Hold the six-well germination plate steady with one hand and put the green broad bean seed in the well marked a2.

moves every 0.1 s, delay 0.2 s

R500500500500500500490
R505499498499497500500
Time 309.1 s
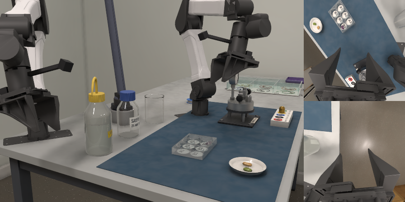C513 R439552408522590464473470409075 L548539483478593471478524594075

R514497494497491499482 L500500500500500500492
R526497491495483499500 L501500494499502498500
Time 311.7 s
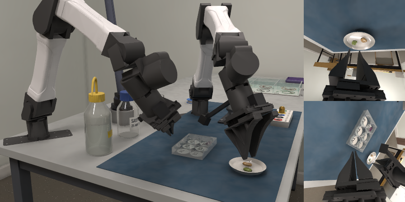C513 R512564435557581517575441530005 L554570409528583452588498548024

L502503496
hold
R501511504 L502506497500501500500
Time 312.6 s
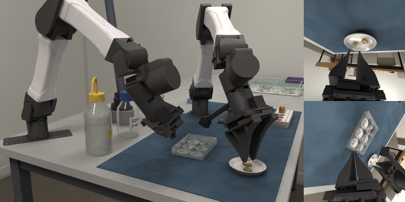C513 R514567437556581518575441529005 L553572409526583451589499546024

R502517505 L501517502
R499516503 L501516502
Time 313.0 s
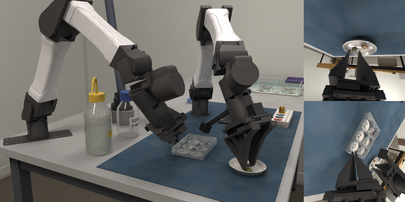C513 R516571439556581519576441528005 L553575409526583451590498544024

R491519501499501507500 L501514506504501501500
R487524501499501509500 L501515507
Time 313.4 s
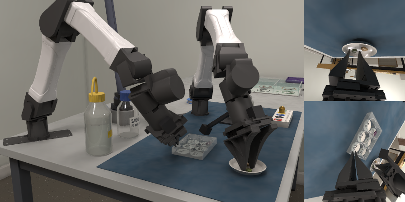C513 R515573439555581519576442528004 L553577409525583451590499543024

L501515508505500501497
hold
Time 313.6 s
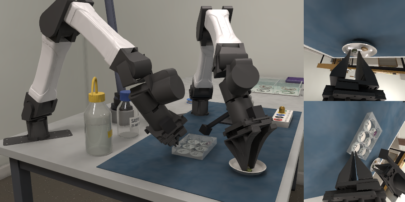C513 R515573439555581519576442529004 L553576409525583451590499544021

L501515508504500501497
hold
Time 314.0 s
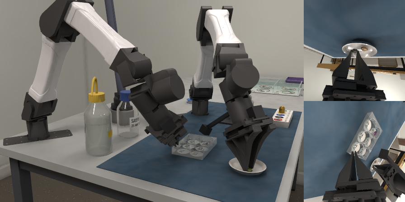C513 R515573439555581519576442529004 L553576409525583450590499544015

hold
L501512507504500501500
L501498503501500501500
L500483498499500501500
L497471499498501501500
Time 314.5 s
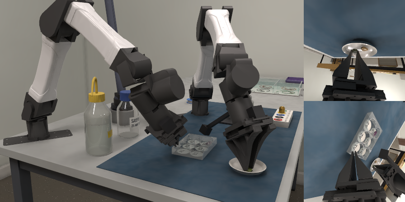C513 R515573439555581519576442529004 L553576409525583450590499544014

L492461502498501501500
L487459514499500500500
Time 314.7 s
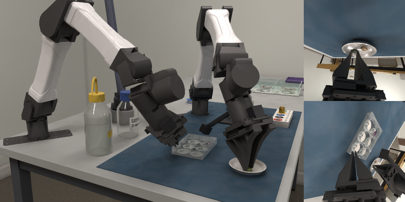C513 R515573439555581519576442529004 L553575409525584451590498544014

L479462526499500500500
L470470534
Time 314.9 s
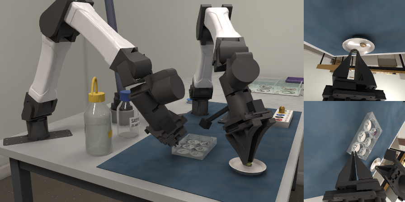C513 R515573439555581519576442529004 L552570411525584453590498543014

L465482542499501501500
L464494550502501501500
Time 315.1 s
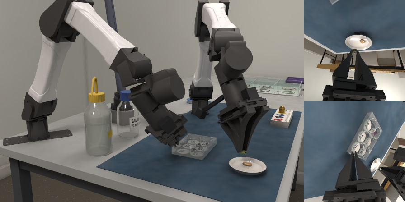C513 R515573439555581519576442529004 L549565414525584452590498543014

L465500554503501501500
L466502555504501500500
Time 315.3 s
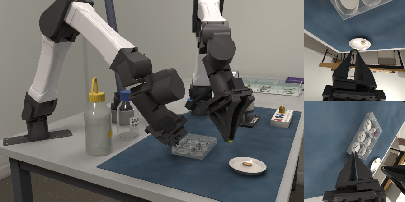C513 R515573439555581519576442529004 L542562421523584451591500542014

L467501553
L470502545501500500500
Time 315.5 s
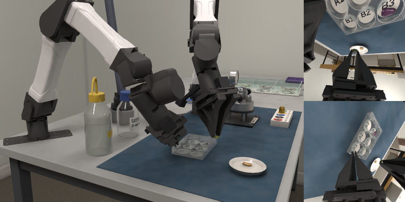C513 R515573439555581519576442529004 L534563432522585453591499541014

L475503536
L482506525499500500500
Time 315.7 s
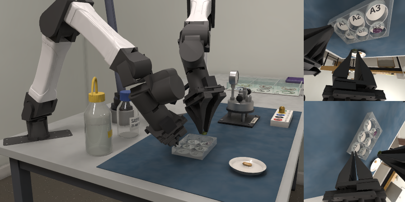C513 R515573439555581519576442529004 L530564438522586454591499541014

L488509517
L493513510500500499500
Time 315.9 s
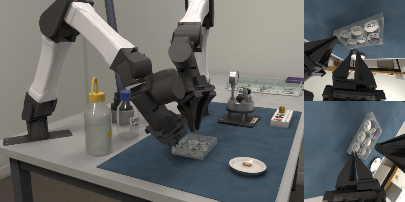C513 R515573439555581519576442529004 L525564444521586454591499541014

L497514506501500499500
L499511503
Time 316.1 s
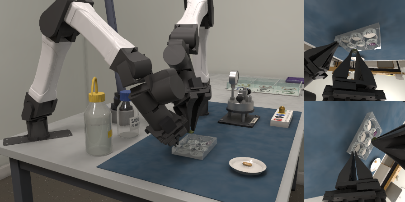C513 R515573439555581519576442529004 L523567447521586454591499541014

L499509502
hold
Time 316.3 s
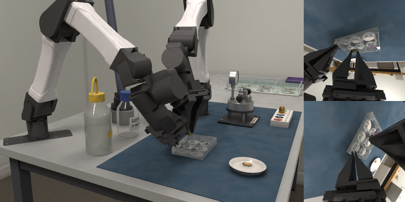C513 R515573439555581519576442529004 L523568447521586454591499540014

L500507502
hold
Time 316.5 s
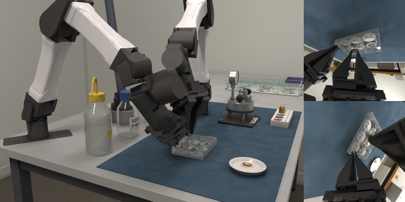C513 R515573439555581519576442529004 L523569447521586454591499540014

hold
L501508502
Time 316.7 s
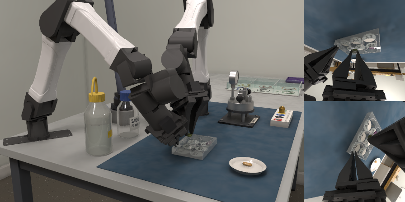C513 R515573439555581519576442529004 L523569447521586454591499540014

L501512502501499500500
L501515502502500500500
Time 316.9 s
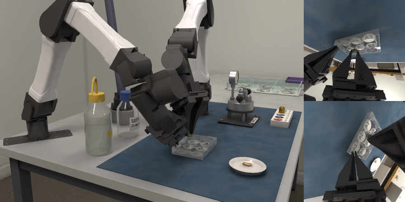C513 R515573439555581519576442529004 L523569447521586454591499540014

L501516502
L501517501
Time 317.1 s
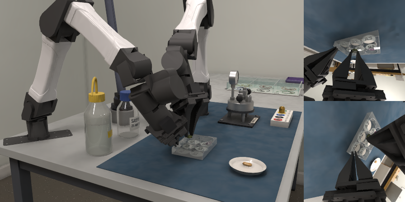C513 R515573439555581519576442529004 L523571447521586454591499541014

L501517501502500500500
L502516501
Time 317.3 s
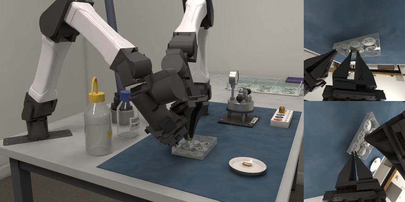C513 R515573439555581519576442529004 L523572447521586454591499541014

L502513501
L502511501
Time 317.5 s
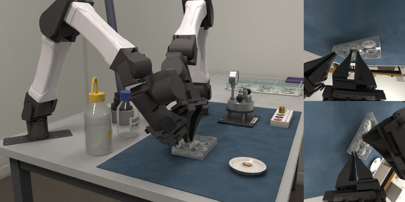C513 R515573439555581519576442529004 L523575447521587455591499541014

L501509501
hold
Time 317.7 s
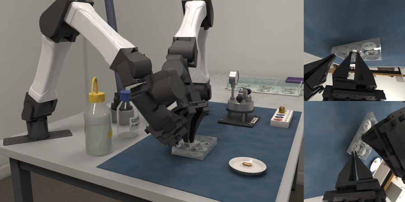C513 R515573439555581519576442529004 L523576447521587455591499541014

hold
L501506502
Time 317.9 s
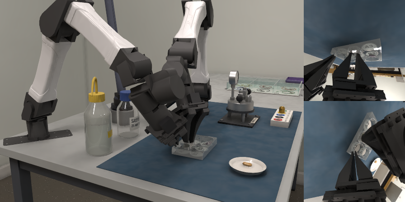C513 R515573439555581519576442529004 L523577447521587455591499541014

hold
L501506502501500500504
hold
L501504502
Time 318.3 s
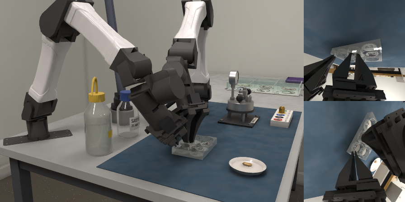C513 R515573439555581519576442529004 L523577447521587455591499541014

L501496500500500501500
L500486498499500501500
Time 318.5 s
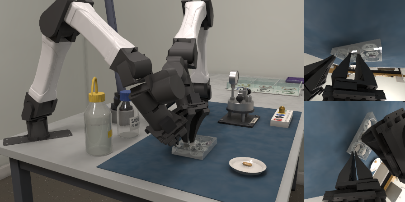C513 R515573439555581519576442529004 L523577447521587455591499541016

L499478497
R484526500499501511500 L499470499
R492514499499501506500 L499462502
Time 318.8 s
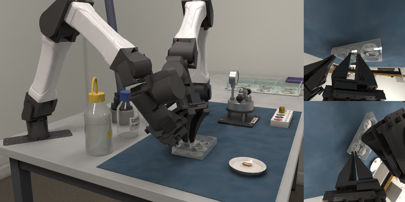C513 R515573439555581519576442529004 L523576447521587455591499541018

R500501499500500501500 L499459510497500501519
R504492500499500500500 L502463522499500500500
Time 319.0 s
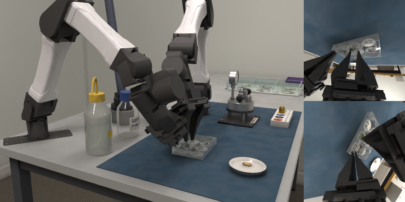C513 R515573439555581519576442529004 L523572447521587455591498541018

R505485501499500500500 L505470533500500499527
R503474497498500499500 L506475534
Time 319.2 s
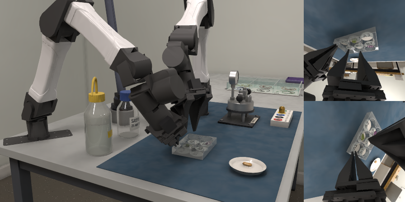C513 R516572439555581519576441528005 L524564451521587455591499541037

R499465493498500498523 L507480532500500499519
R489458491 L506486526
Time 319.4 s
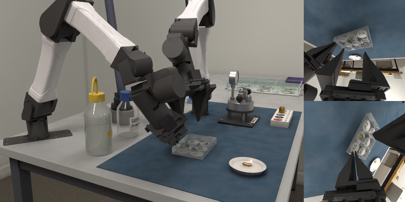C513 R516570439555581520576442528005 L524559456521587455591499540056

R479455489498500497540 L505491519
R474460487498500498524 L503495512
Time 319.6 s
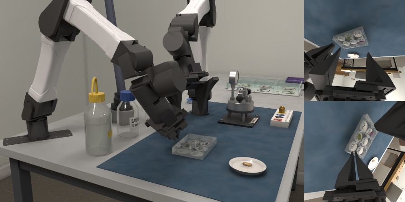C513 R514565439555581519576442529027 L525556460521587455591499540075

R475467487499500498529
R481475491
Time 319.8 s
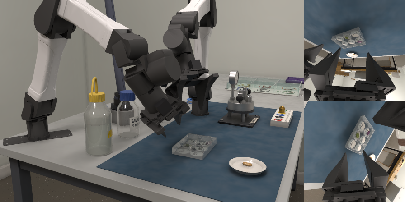C513 R511560437555581519576442529051 L525556462521587455591499540075

R486482494 L502500504
R493486496
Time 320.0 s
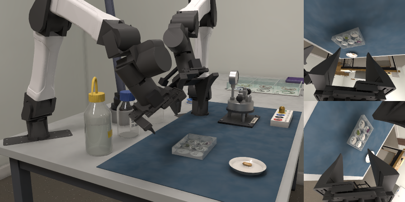C513 R507556435555581518576442529075 L525555462521587455592499540075

R497489497
hold
